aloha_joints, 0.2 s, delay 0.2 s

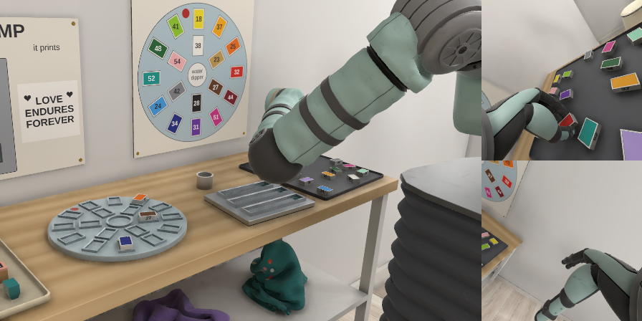R joints 77 82 -53 116 -134 90 -151, 506 -269 1109, 0 0 -100, 100 0 0, 81, tips 13 -10 103, 18 89 104, 3 90 105. L joints 39 28 -37 91 56 -70 27, 532 81 819, 4 -3 -100, -79 61 -5, 17, tips 12 -23 105, 18 -52 105, 4 -53 105. Torso joints 266. Base. Camera -345 805 1199, 79 -53 -31, -55 -84 5
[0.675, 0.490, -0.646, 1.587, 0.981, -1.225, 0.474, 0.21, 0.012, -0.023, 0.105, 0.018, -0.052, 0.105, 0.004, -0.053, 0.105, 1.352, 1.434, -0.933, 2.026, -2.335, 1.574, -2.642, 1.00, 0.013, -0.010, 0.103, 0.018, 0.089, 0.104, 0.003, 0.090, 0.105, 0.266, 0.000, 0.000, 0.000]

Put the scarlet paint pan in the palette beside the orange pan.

[0.681, 0.496, -0.642, 1.602, 0.992, -1.243, 0.487, 0.00, 0.014, -0.042, 0.099, 0.018, -0.041, 0.101, 0.004, -0.049, 0.103, 1.352, 1.434, -0.933, 2.026, -2.335, 1.574, -2.642, 1.00, 0.013, -0.010, 0.103, 0.018, 0.089, 0.104, 0.003, 0.090, 0.105, 0.266, 0.000, 0.000, 0.000]
